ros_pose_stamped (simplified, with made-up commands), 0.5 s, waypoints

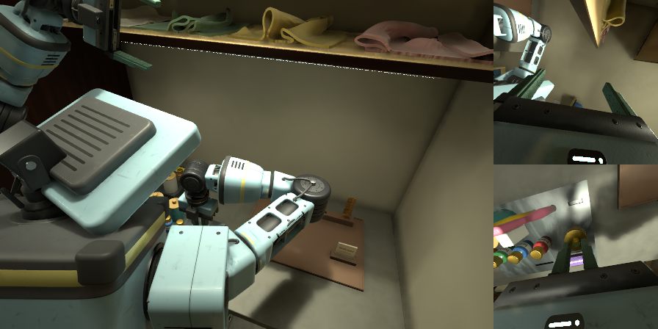R 366 -190 92, 0 0 -100, -36 -93 0, 21. L 355 -129 647, -22 -92 -32, -4 -31 95, 110. Base. Camera -203 -317 734, 82 -2 -57, 0 -100 3
right_pose: {position: {x: 0.3659, y: -0.1901, z: 0.0923}, orientation: {x: -0.983, y: 0.185, z: -0.001, w: 0.002}}
right_gripper: {position: 0.0211}
left_pose: {position: {x: 0.3550, y: -0.1295, z: 0.6474}, orientation: {x: 0.807, y: -0.082, z: -0.076, w: 0.580}}
left_gripper: {position: 0.1100}
base: {forward: 0.0000, left: 0.0000, turn_left: 0.000}

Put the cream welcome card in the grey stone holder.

right_pose: {position: {x: 0.3580, y: -0.2727, z: 0.1356}, orientation: {x: -0.997, y: 0.081, z: -0.003, w: -0.002}}
right_gripper: {position: 0.0171}
left_pose: {position: {x: 0.3552, y: -0.1293, z: 0.6472}, orientation: {x: 0.807, y: -0.082, z: -0.076, w: 0.580}}
base: {forward: -0.0001, left: 0.0002, turn_left: 0.000}
